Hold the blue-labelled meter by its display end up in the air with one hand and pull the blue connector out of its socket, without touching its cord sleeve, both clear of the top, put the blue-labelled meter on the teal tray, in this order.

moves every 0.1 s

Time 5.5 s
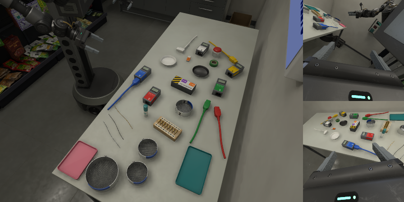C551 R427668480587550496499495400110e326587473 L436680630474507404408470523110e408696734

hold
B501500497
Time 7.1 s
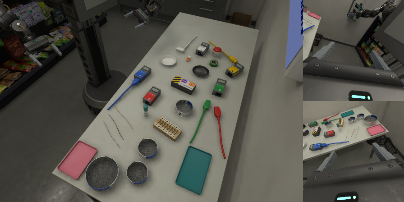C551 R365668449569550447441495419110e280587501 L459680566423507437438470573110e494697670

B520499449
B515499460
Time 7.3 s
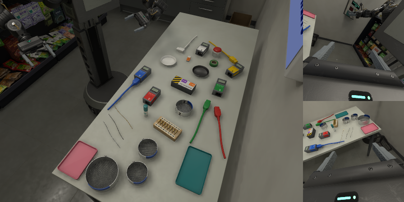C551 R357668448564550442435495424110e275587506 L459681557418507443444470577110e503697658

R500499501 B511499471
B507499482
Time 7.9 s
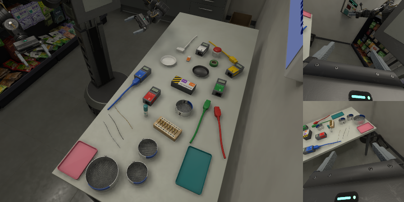C551 R352668448562550439432495427110e272587510 L459681553416507446447470579110e508697649

hold
R514501496500494502460 L504504489504500494476 B500500500
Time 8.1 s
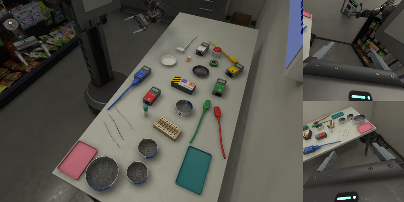C551 R353668447562550440433495426110e272587510 L459681553416508446447470579110e508697649

R528501494500488503460 L509507479508499488500
R539502491500484505460 L513509473511499485500
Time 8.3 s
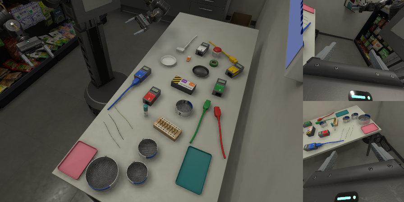C551 R360668446567551446441493420097e274587505 L461682548418520447443470577094e512694643

R542503490500482505460 L513510473511499484500e526475463
R543502492501481505468 L513510475511499484500e527469464
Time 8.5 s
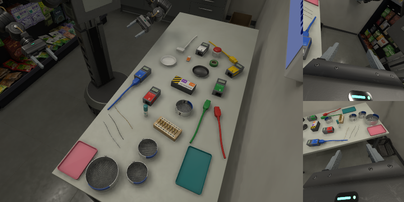C551 R369669444571554456453491412069e277589498 L464685542421533449439471574086e517689635

R542501494501482505500 L512511477511499484500e525466466
R542501497500482506500 L512513477511499484500e522465466
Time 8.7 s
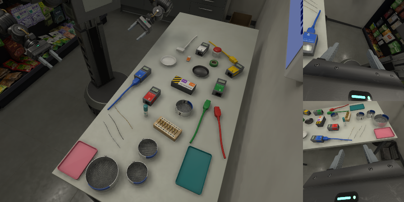C551 R378669443574557466465490407058e280592491 L467687537426546451436471571086e523682628

R543502498500481506500 L513514477510499484500e518465464
R543502499500482505500 L513514478510499484500e513467464
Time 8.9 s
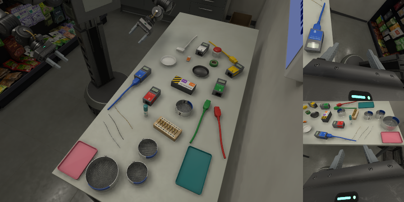C551 R387670443576561476479488403058e283597484 L469690532432558455432474569086e527675620

R541502500500483504500 L512513479510499485500e510468465
R531501501500487503500 L509511485508499488500e506474472
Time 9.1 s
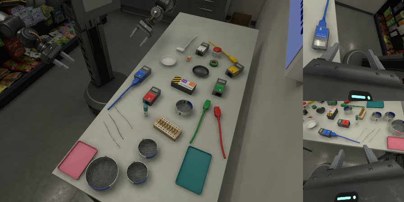C551 R396671443576563485491488401058e286605477 L472693528439567459429476567086e529668613

R520500501500491502500e507543482 L506508490505499492500e503483482
R516498502499493502500e508568483 L504505494504500494500e501488487
